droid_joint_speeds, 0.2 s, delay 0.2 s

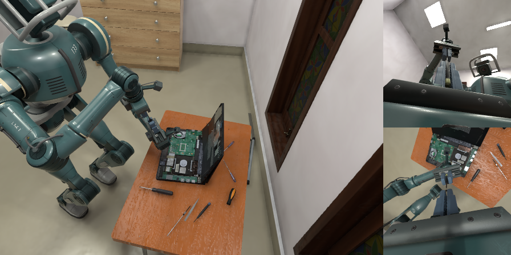R joints 82 18 -62 95 -90 97 21, 441 18 413, -1 35 -94, 81 -55 -21, 4. L joints 23 5 -32 60 -3 93 -83, 446 52 340, -1 -35 94, -82 54 20, 9. Torso joints 233. Base. Camera 880 -562 1069, -27 65 -71, 90 44 5

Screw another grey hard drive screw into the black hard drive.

[0.00, 0.00, 0.00, 0.00, 0.00, 0.00, 0.00, 0.95, 0.00, 0.00, 0.00, 0.00, 0.00, 0.00, 0.00, 1.00, 0.000, 0.006, 0.000, -0.40]
